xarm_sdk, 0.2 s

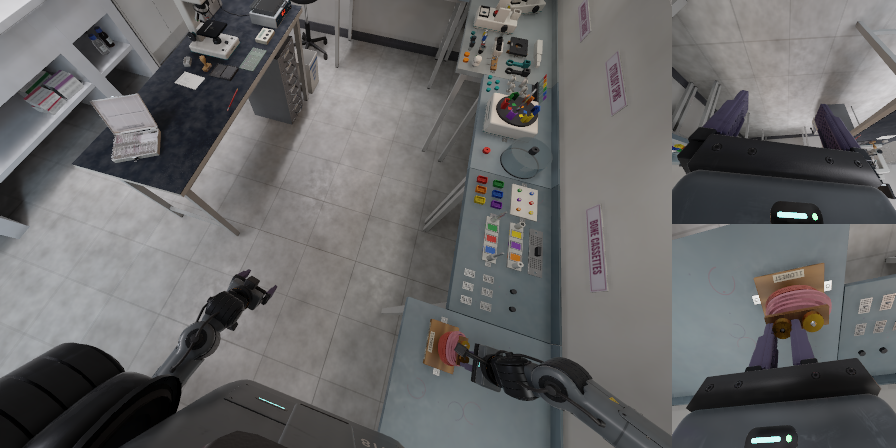R 219 -395 183, 0 0 -100, 100 0 0, 22. L 230 291 183, 44 5 -90, 19 97 15, 94. Base. Camera 213 18 984, 34 11 -93, 32 -95 0
right.set_servo_cartesian([219.0, -395.0, 183.0, -179.8, 0.0, 89.9])
right.set_gripper_position(201)
left.set_servo_cartesian([230.4, 291.5, 183.4, 170.8, 24.7, 165.3])
left.set_gripper_position(850)
base.move(0.0, 0.0, 0.0)

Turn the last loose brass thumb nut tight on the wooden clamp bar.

right.set_servo_cartesian([217.8, -394.9, 182.9, -179.8, 0.0, 83.6])
right.set_gripper_position(2)
left.set_servo_cartesian([230.3, 291.2, 183.4, 170.8, 24.7, 165.3])
base.move(-0.1, 0.0, 0.0)
